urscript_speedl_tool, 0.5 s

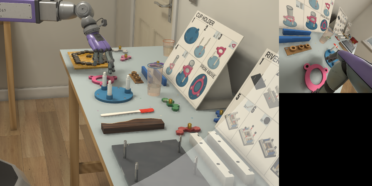R -119 597 1759, 0 100 0, 64 0 -77, 93, tips 15 -10 122, 24 103 119, 6 105 123, -9 31 78, -18 32 70. Base. Camera 659, 2 37 93, 100 -4 0

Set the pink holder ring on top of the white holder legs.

speedl(in_tool([0.000, -0.001, 0.080, 0.00, 0.00, 0.02]), a=5)
rq_move(0)
set_thumb([0.000, 0.000, 0.000])
set_index([0.000, 0.000, 0.000])
set_middle([0.000, 0.000, 0.000])
set_ring([0.000, 0.000, 0.000])
set_little([0.000, 0.000, 0.000])
set_base([0.000, 0.000, 0.000])
